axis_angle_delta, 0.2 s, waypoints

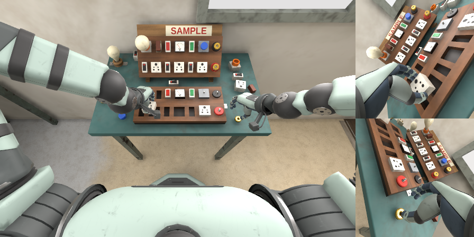R 405 -233 58, 0 0 -100, 89 46 0, 42, tips 13 12 104, 19 66 105, 6 67 105, -8 34 55. L 422 108 78, 0 1 -100, -98 18 0, 38, tips 12 -13 104, 20 -64 105, 5 -64 105, -8 -36 47. Base. Head 0 63. Camera 117 -2 571, 45 0 -89, 0 -100 0

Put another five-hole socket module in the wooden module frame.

right position: -0.8 -1.4 -1.3; rotation: 0.05 0.02 1.00 2.0; gripper: 4.1; thumb: 0.0 0.0 0.0; index: 0.0 0.0 0.0; middle: 0.0 0.0 0.0; ring: 0.0 0.0 0.0
left position: 0.0 -1.4 -0.5; rotation: 0.01 0.00 1.00 9.5; gripper: 2.4; thumb: 0.2 -2.5 -0.6; index: -0.1 1.3 -0.2; middle: 0.0 1.3 -0.3; ring: 0.0 0.1 0.1
base: 0.0 0.1 0.0
head: -0.2 -0.1
